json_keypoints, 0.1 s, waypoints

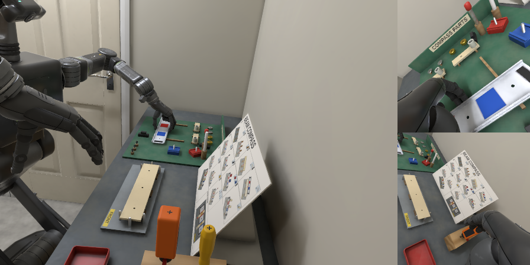R 519 -342 328, 0 0 -100, 63 78 0, 96, tips 15 -12 123, 21 106 124, 4 106 125, -13 107 122, -28 104 102. L 364 458 27, 0 1 -100, -96 -26 0, 55, tips 15 -11 125, 24 -81 125, 6 -81 126, -10 -40 65, -21 -40 58. Base. Camera 846 -651 593, -23 87 -43, 94 31 11
{"right": {"points": [519.7, -341.7, 447.9, 482.7, -386.7, 328.1, 555.9, -296.7, 327.8], "thumb": [14.9, -12.1, 123.1], "index": [21.1, 105.6, 124.2], "middle": [3.9, 106.3, 125.3], "ring": [-12.5, 106.7, 121.6], "little": [-28.2, 104.4, 102.2]}, "left": {"points": [364.3, 457.0, 146.6, 327.7, 447.9, 26.7, 400.0, 467.6, 26.6], "thumb": [15.2, -10.9, 124.6], "index": [23.5, -81.0, 125.5], "middle": [6.0, -80.6, 125.6], "ring": [-9.7, -40.2, 64.5], "little": [-21.1, -39.6, 58.4]}, "base": [0.0, 0.0, 0.000]}

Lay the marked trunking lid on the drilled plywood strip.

{"right": {"points": [519.8, -342.6, 447.6, 483.1, -386.7, 327.3, 556.6, -296.9, 327.9], "thumb": [14.9, -12.0, 123.1]}, "left": {"points": [363.9, 457.9, 148.6, 335.3, 450.2, 28.7, 392.4, 465.3, 28.6], "thumb": [16.2, -32.5, 121.4], "index": [22.5, -69.6, 124.3], "middle": [5.9, -68.4, 122.4], "ring": [-9.7, -40.2, 60.2], "little": [-21.1, -39.6, 55.2]}, "base": [0.3, 0.0, 0.000]}
